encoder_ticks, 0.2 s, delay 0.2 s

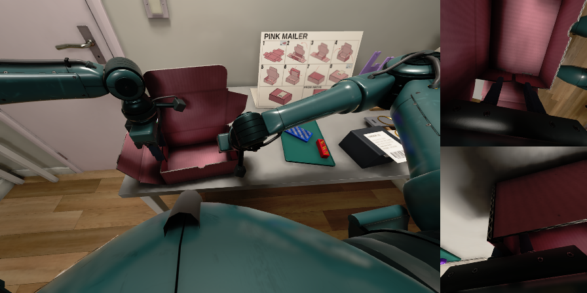R joints 96 38 -109 130 -129 77 -82, 423 -112 26, 52 2 -85, -3 100 0, 20. L joints 107 35 -105 112 101 -79 -18, 406 108 80, 0 -1 -100, -100 4 0, 43. Torso joints 289. Base. Head -10 49. Camera 104 -15 414, 64 -12 -76, -18 -98 0
3137,2480,803,3526,579,2926,1119,20,3264,2442,848,3317,3196,1145,1843,43,289,0,0,2048,1929,2610

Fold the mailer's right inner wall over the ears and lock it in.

3149,2482,808,3533,582,2930,1119,20,3253,2442,839,3318,3189,1152,1845,45,291,0,0,2048,1930,2610
